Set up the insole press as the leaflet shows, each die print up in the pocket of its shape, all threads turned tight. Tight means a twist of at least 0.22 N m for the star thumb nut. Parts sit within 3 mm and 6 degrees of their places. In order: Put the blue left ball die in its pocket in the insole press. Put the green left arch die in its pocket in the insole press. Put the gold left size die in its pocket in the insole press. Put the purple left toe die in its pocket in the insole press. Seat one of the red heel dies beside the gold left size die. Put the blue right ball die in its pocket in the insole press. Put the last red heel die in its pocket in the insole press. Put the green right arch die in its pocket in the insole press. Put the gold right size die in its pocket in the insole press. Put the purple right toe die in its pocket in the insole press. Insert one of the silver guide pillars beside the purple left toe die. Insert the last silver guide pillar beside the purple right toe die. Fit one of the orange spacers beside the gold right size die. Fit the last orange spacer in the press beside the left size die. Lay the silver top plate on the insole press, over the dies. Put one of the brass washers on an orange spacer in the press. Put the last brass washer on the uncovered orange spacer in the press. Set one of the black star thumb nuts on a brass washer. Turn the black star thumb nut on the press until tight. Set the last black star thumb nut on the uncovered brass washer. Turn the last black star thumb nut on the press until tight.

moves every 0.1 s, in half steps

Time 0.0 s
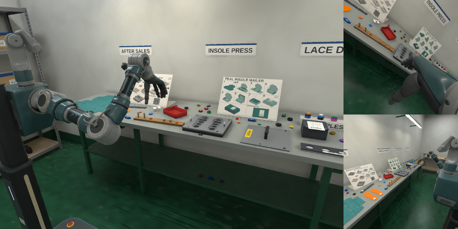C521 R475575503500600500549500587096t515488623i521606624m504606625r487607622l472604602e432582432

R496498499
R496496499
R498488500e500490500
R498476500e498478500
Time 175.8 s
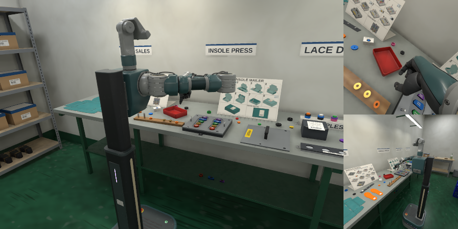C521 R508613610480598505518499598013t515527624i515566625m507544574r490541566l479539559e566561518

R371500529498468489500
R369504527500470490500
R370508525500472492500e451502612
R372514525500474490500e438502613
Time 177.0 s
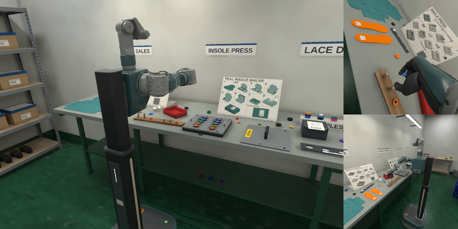C521 R436624626499600500478500598013t515527624i515566625m507544574r490541566l479539559e522565580

R457524507e459522518
R471522504e472536508
R485514501
hold
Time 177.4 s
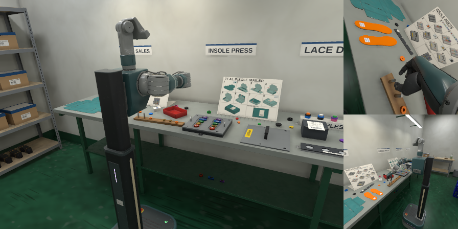C521 R429628627500600500479500598013t515527624i515566625m507544574r490541566l479539559e516570582

hold
hold
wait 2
R500498498
hold
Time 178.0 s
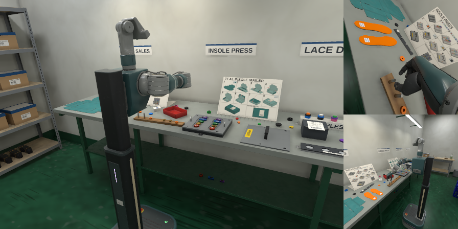C521 R429628627499600500479500598013t515527624i515566625m507544574r490541566l479539559e516570582

hold
hold
R498512498
R499524496
R499530496
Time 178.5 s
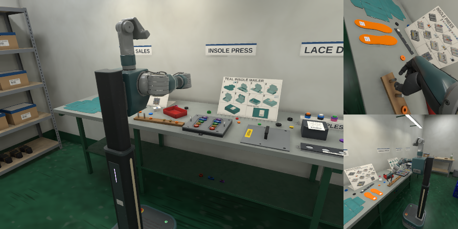C521 R429630627499600500479500598013t515527624i515566625m507544574r490541566l479539559e516571582

R498528498
R498528498
R498524498502500500500t500502500i500498500
R498514498t500504500i500496500
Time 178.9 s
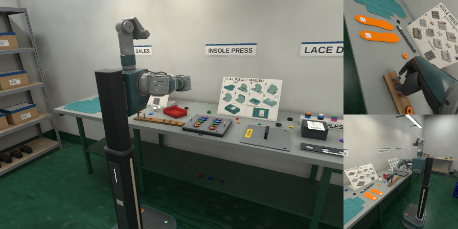C521 R429636627499600500479500598013t515527624i515566625m507544574r490541566l479539559e516575581

Ri500496500
Rt500503500i501496500
Rt500503500i501496500
Ri501496500
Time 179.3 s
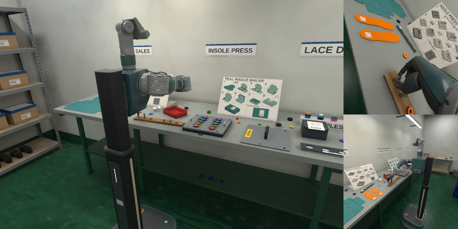C521 R429637627499600500479499598006t515532624i516561625m506544574r490541566l479539559e516576581

Rt500503500i500496500
Rt500503500i500496500
Rt500503500i499500500
Rt500504499i501494498
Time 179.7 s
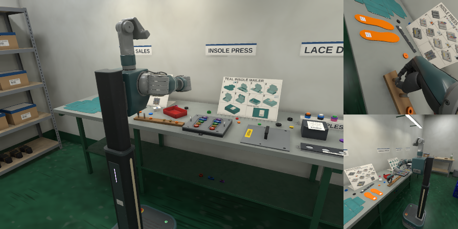C521 R429636627499600501479499598003t515534624i516558626m506544574r490541566l479539559e516576581

Rt501510496i502488495m500500497r500500497l500500498
Rt501515494i503483493l501500497
Rm500500497r500500497
R498492498t502515495m500500497r500500497l501501498
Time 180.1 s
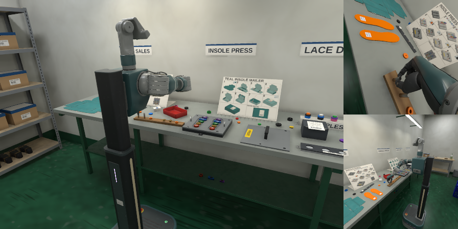C521 R429636627499600501479499598000t515535623i516556625m507544571r490541563l479540557e516576581

R498484498m500500497l500500498
R498474500m500500497r500500497l500500498e501478504
R500468500
R500456498m500500497r500501497l500501498
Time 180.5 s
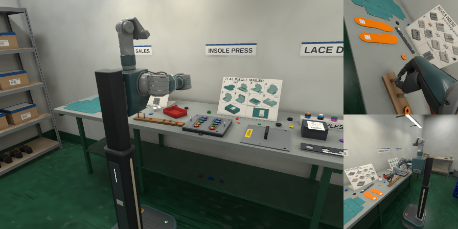C521 R429632627499600501479499598001t515535624i516556625m507544568r490540560l479540554e516572582

R507444495
R530424492500498500500
R558414486500496500500m500500497r500501498l500501498
R593438479500496500500e588458452
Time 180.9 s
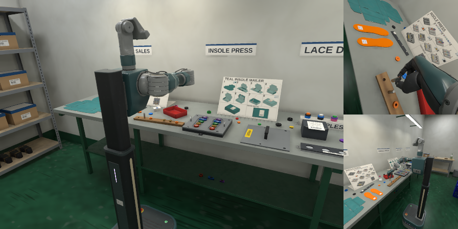C521 R436617625499600501477499597001t515535624i516556625m507544565r490542557l478541552e524564579

R619474473498496500500e608472429
R633502474498500500500
R634514478498504500500
R632516486500506500500
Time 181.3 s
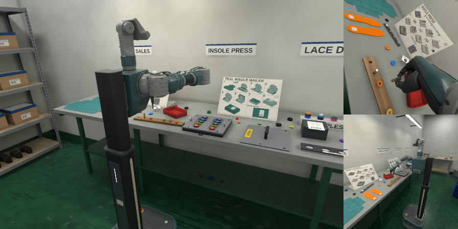C521 R463615620499600500477499597001t515535624i516556625m507544563r490542556l478542551e545562562

R630514494500508500500e578500398
R631508500498508498500e564488404
R632502504498508498500e551490409
R634500507500508500500e542494411
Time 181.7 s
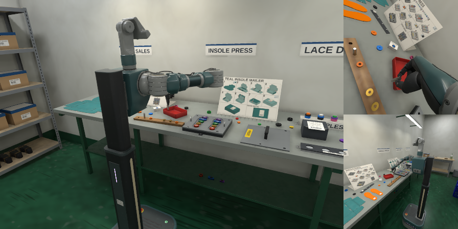C521 R488618620500600500482500598001t515535624i516556625m507544563r490542556l478542551e559561541

R634496507500508500500e535494416
R633500502e527494422
R629502500e522496427
R618512493500498498500e516500436
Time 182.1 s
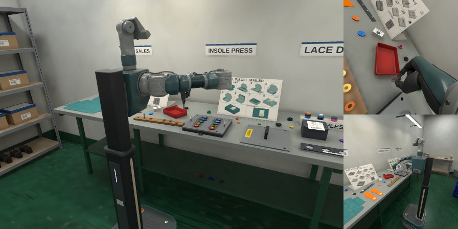C521 R520618620500600500486500599001t515535624i516556625m507544563r490542556l478542551e565560524

R601520487502494498500e512504445
R579530485500492498500
R561534485500492498500
R537534488500494500500
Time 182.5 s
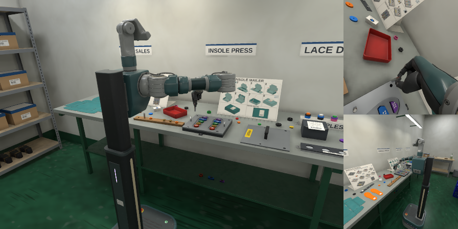C521 R538624618500600500481500598001t515535624i516556625m507544563r490542556l478542551e566561515

R520532492500496500500
R505520495
hold
R496500499
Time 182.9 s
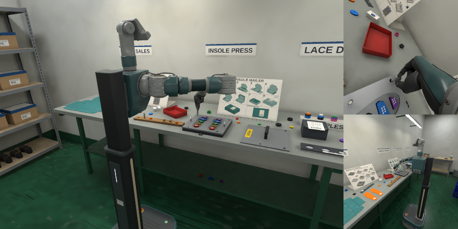C521 R541629616500600500479500598001t515535624i516556625m507544563r490542556l478542551e566563514

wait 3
R496498499
hold
hold
R496500501
R496506501
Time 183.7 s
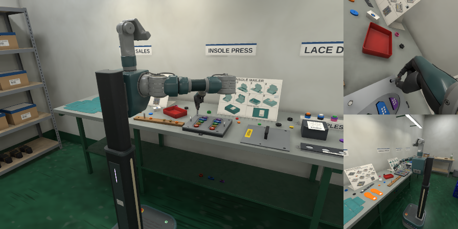C521 R541629617500600500479500598001t515535624i516556625m507544563r490542556l478542551e566563514

R496510501
R496510499
R496506499
R496504499
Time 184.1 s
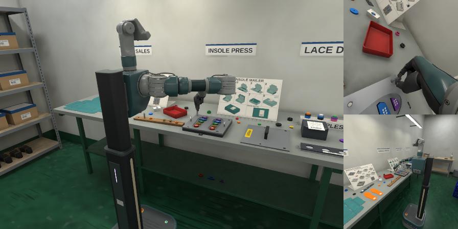C521 R541631617500600500479500598001t515535624i516556625m507544563r490542556l478542551e566564515

R496504499
R496506499
R498506498
R498506500
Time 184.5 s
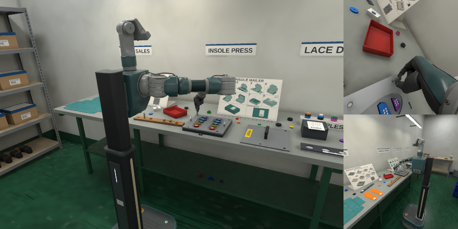C521 R541632617500600500479500598001t515535624i516556625m507544563r490542556l478542551e566565515

R496508499
R496508499
R496510499
R496510501
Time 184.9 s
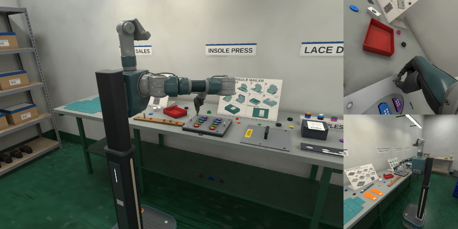C521 R541635617500600500479500598001t515535624i516556625m507544563r490542556l478542551e566566515

R496510501
R498508500
R498508500
hold
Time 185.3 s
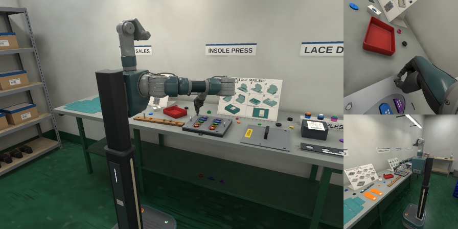C521 R541636617500600500479500598001t515535624i516556625m507544563r490542556l478542551e566567516

hold
hold
Rt501511497i502490497r500501500
Rt500503499i500497499r500501500
Rt500499500i500501500r500499500
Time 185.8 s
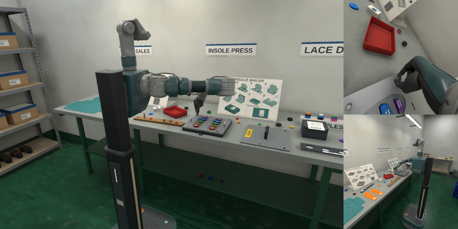C521 R541637617500600500479500598001t515535624i516557625m507544563r490543556l478542551e566567516

Rt500498500r500499500
Rt500498500i500501500
Rt500498500i499502500
Rt500497500i499504500
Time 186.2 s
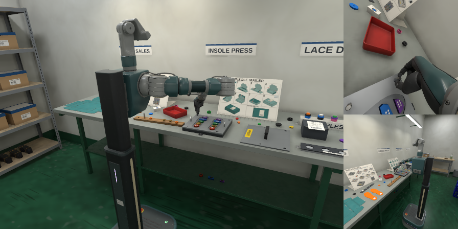C521 R541637617500600500479500598005t515532624i516559625m507544563r490542556l478542551e566567516

Ri499505500m500500502r500500502l500499501
Rm500500504r500500504l500499504
Ri500503500m500499504r500499503l500499503
R496496499t500499500m499499507r500499506l501499505
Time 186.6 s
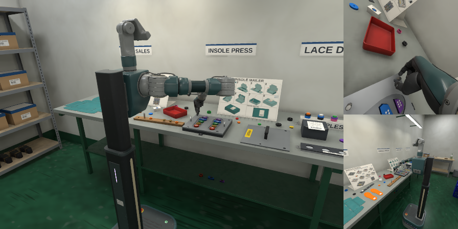C521 R541637617500600500479500598010t515529624i515564625m507544566r490541559l478540554e566567516

R496478499i500501500l500500503
R494462499m500501504r500500504l500500503
R479460502m500500502
R458468505t500498500i499501500m500500502r500500502l501499502
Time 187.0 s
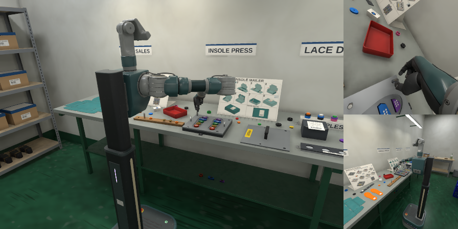C521 R540632617500600500479500598011t515529624i515565625m506543572r490541564l478540558e566565516

R428470511m500500502e496488530
R401470511i500501500e493486539
R383476509e489494551
R376486504e485500558
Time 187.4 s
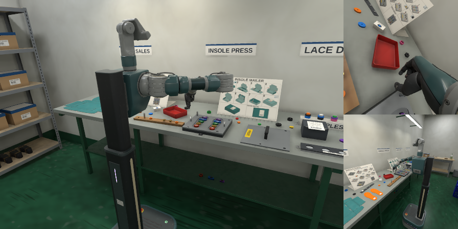C521 R521625620500600500479500598013t515527624i515567625m506543574r491540566l479539559e565563523

R375492501
R375500501
R374504503
R374510503e459518585
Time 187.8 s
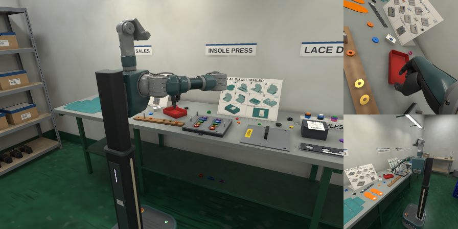C521 R495625621500600500479500598013t515527624i515567625m506543574r491540566l479539559e560565539

R374514507e450520589
R375516509e441524590
R377516512e431524589
R383512511e427522582
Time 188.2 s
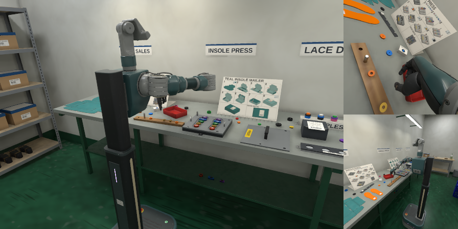C521 R469628623500600500480500598013t515527624i515567625m506543574r491540566l479539559e548569558

R393508503e429516570
R406504498
R422498493
R435496490
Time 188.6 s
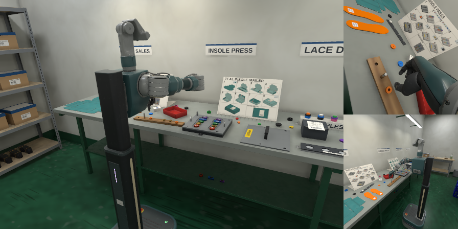C521 R449628623500600500479500598013t515527624i515567625m506543574r491540566l479539559e534572571

R449496489
R461498491500498500500
R479498495
hold
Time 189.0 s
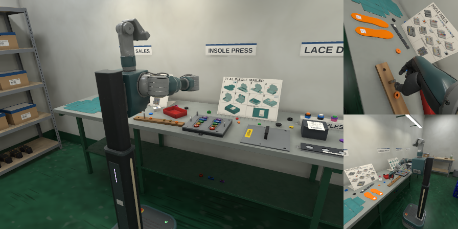C521 R441628622500600500479500598013t515527624i515567625m506543574r491540566l479539559e528574575

R498500498
hold
R498500498
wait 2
R500500498
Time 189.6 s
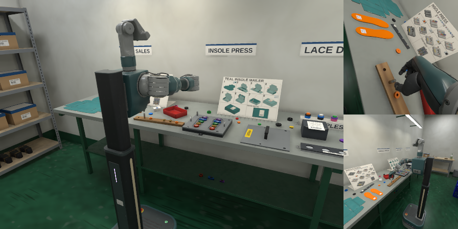C521 R441628621499600500479500598013t515527624i515567625m506543574r491540566l479539559e528574575

hold
hold
hold
R498512498
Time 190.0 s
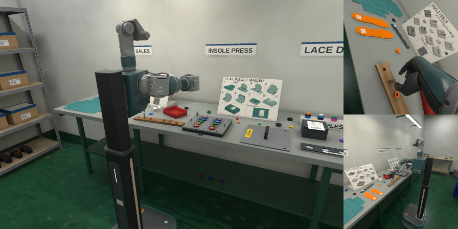C521 R442628621499600500479500598013t515527624i515567625m506543574r491540566l479539559e529574575

R499524496
R501530496
R500528498
R498526500
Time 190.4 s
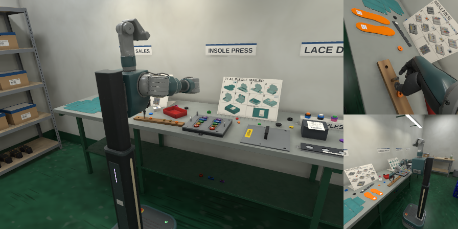C521 R442634621499600500479500598013t515527624i515567625m506543574r491540566l479539559e529577574

R496522499t501501501i500498500e498506500
R496514499t500504500i500496500
R498506500t500504500i500495500
Rt500505500i500495500
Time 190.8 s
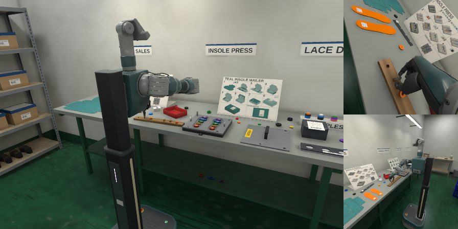C521 R442637621499600500479500598008t515530624i515563625m506543574r491540566l479539559e528578574

Ri500495500
Rt500504500i500495500
Rt500504500i501495500
Rt500504500i500498500
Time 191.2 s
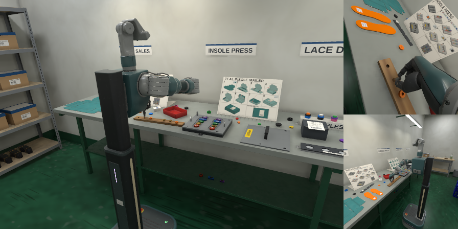C521 R442637621499600500479500598002t515534625i516558626m506543574r491540566l479539559e528578574

Rt500503499i501495498
Rt501509497i502489496m500500498r500500498l500500498
Rt502515494i503483493m500500497r500500497
Rt502517494m500500497l501500497
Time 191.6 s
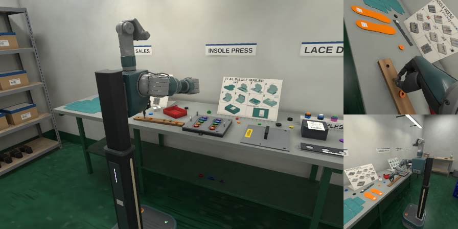C521 R442637621499600500479500598000t515535624i516557625m506544572r491540564l479539557e528578574

R498498500i503483493m500500497r499500497
R498492498m500500497r499500497l501501498
R498482498i503484494m500500497r500500497l500500498
R498474500m500500497r500500497l500500498
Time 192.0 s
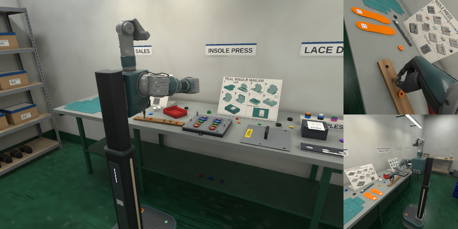C521 R442634621499600500479499598000t515535624i517557625m506544568r490540560l479540555e528577574

R498468500
R505458497500502500500m500500497r500501497l500501498
R515448495
R549440490500506500500m500500497l500501498
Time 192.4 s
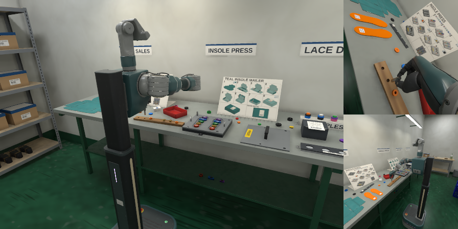C521 R445625620499600501480499598000t515535624i517557625m507544565r490541557l479540552e530573574

R583436485498512500500e567454455
R611444481500514500500m500501498r500501499l500501499e584454433
R622458478500514500500
R626466475498512500500
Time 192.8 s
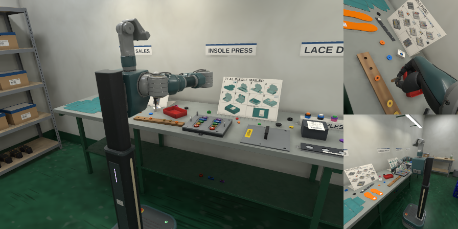C521 R469615616499600501490499599001t515535624i517557625m507545563r490542556l478541551e546565560

R628470475498510500500t503516494r499501499
R628472475500510500500e568478384
R626474475500508500500e559478380
R628478477e549482378
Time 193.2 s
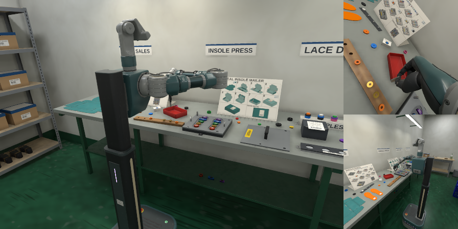C521 R496609611499600500496500600000t516536624i517557626m507545563r490543556l478542551e561560536

R628482477500504500500
R630486477
R630490477
R631494480500498498500
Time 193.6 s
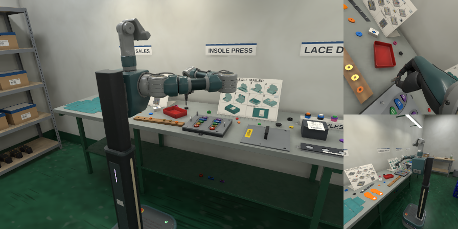C521 R525607606499600500497500600000t516536624i517557626m507545563r490543556l478542551e567560511

R631498480500496498500
R632502478500494498500
R630504477500494498500e498498444
R630510477500492498500e498496461
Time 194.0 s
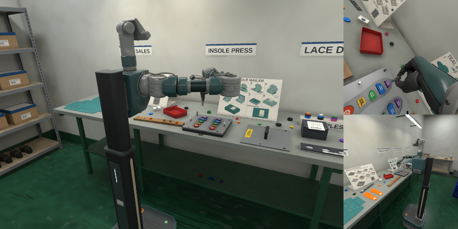C521 R553608601500600500493500600000t516536624i517557626m507545563r490543556l478542551e567560496

R630514477500490498500
R628522475500490498500
R623528472500488498500
R608538466498488498500
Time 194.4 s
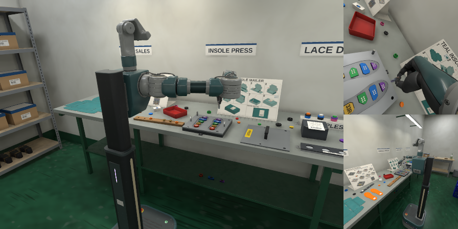C521 R580613596500600500485500599000t516536624i517557626m507545563r490543556l478542551e566561492

R589546466498488498500
R562554471500490498500
R538554476500494498500
R518548483500496498500
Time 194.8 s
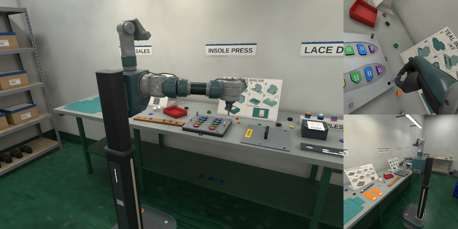C521 R593625590500600500480500598000t516536624i517557626m507545563r490543556l478542551e566565493

R506538491
R498522498
hold
R496500499
